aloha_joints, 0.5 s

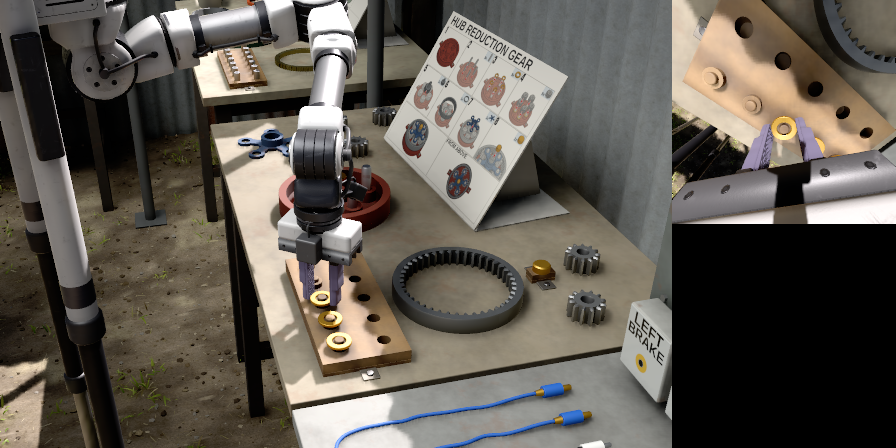R joints 9 99 103 118 88 74 19, 419 -394 42, 1 0 -100, 59 -81 1, 32. Torso joints 680. Base. Camera -37 -1267 726, 42 76 -50, 87 -49 -1
[0.153, 1.734, 1.796, 2.053, 1.537, 1.299, 0.331, 0.30, 0.680, 0.000, 0.000, 0.000]

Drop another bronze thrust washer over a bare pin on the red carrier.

[0.087, 1.808, 1.682, 2.080, 1.425, 1.361, 0.389, 0.20, 0.680, 0.000, 0.000, 0.000]
